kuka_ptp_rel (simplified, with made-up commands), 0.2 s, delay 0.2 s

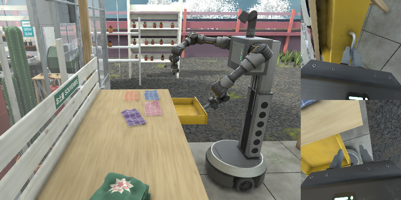R joints 100 26 -126 79 -61 15 -31, 602 -285 916, 0 0 -100, -9 -100 0, 49. L joints 47 -2 -125 95 -29 -103 -116, 364 -5 722, 82 0 -57, -57 -1 -82, 9. Torso joints 773. Base. Camera 923 1748 1486, -4 -93 -36, -100 4 0

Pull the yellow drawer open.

L: PTP_REL {A1 -0.49, A2 -0.08, A3 -0.10, A4 0.27, A5 -0.02, A6 -0.70, A7 0.06}
L: GRIP(0.0)
